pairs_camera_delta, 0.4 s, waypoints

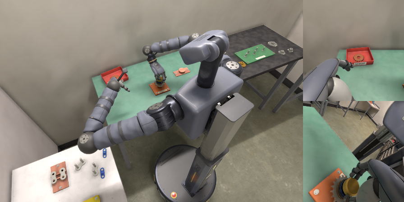R 60 -161 1325, 2 64 77, 67 57 -49, 44, tips 15 17 124, 24 76 126, 7 76 125, -10 40 66, -21 39 60. L -188 -98 1181, 39 23 89, 72 53 -45, 96, tips 15 12 123, 24 -106 124, 6 -106 126, -10 -40 66, -21 -39 59. Base. Camera 1031, -3 -63 -78

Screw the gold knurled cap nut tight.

R: position x=-1 y=-1 z=+0 rotation rx=+0.1 ry=-12.6 rz=-16.2 grip=-6 thumb thumb_x=+0 thumb_y=+0 thumb_z=+0 index index_x=+0 index_y=-6 index_z=+0 middle middle_x=+0 middle_y=-6 middle_z=+0 ring ring_x=+0 ring_y=+0 ring_z=+0 little little_x=+0 little_y=+0 little_z=+0 | L: position x=+0 y=-1 z=+0 thumb thumb_x=+0 thumb_y=+0 thumb_z=+1 index index_x=+0 index_y=+0 index_z=-1 middle middle_x=+0 middle_y=+0 middle_z=+0 ring ring_x=+0 ring_y=+0 ring_z=+0 little little_x=+1 little_y=+0 little_z=+0 | base forward=+0 left=+0 turn_left=+0.0
